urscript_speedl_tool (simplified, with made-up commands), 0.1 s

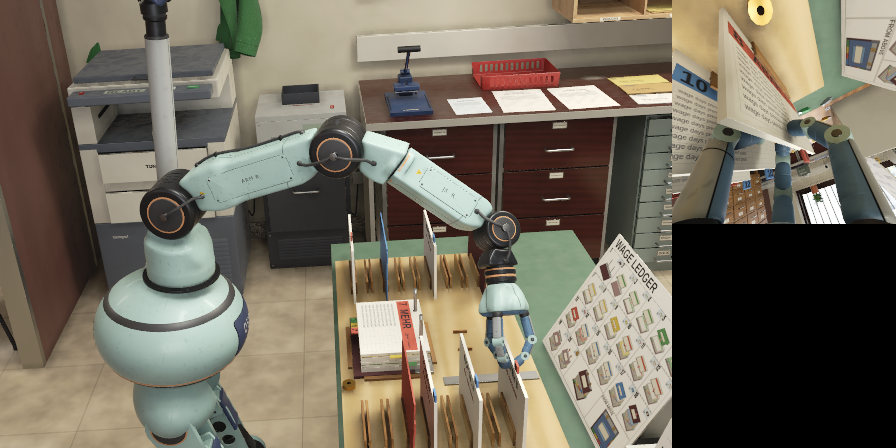R 279 913 1248, 2 82 -57, 51 -50 -70, 7, tips 0 -13 144, 10 7 143, -9 4 143. Base. Camera 1058, -2 44 90, 100 5 0

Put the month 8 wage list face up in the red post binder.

speedl(in_tool([0.000, 0.000, 0.000, 0.00, 0.00, 0.00]), a=5)
rq_move(237)
set_thumb([0.000, -0.042, 0.034])
set_index([0.111, 0.059, 0.057])
set_middle([-0.105, 0.065, 0.052])
set_base([0.000, 0.000, 0.00])
